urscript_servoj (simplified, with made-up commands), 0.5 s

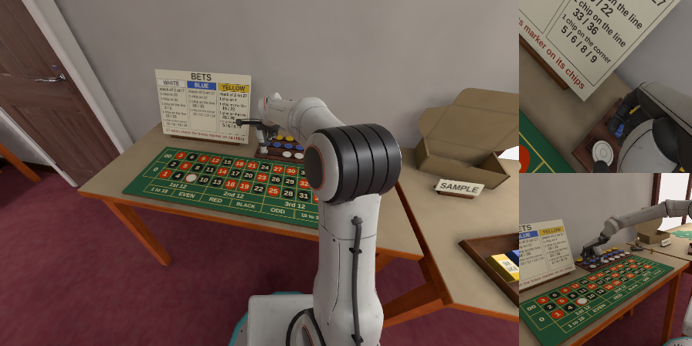R joints -11 21 88 -18 39 4, 748 134 40, 0 1 -100, 100 4 0, 29, tips 23 31 155, 23 102 157, 9 62 105, -14 57 94, -30 56 85. Torso joints 335. Base. Camera 24 155 565, 73 -1 -69, -2 -100 0
servoj([-0.1863, 0.3672, 1.5399, -0.3226, 0.6890, 0.0618])
rq_move(201)
set_thumb([0.023, 0.031, 0.155])
set_index([0.023, 0.102, 0.157])
set_middle([0.009, 0.062, 0.105])
set_ring([-0.014, 0.057, 0.094])
set_little([-0.030, 0.056, 0.085])
set_torso([0.335])
set_base([0.000, 0.000, 0.0000])

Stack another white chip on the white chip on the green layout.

servoj([-0.1764, 0.3779, 1.5531, -0.3162, 0.6558, 0.0684])
rq_move(200)
set_thumb([0.023, 0.032, 0.156])
set_ring([-0.014, 0.057, 0.093])
set_base([0.000, 0.000, -0.0001])
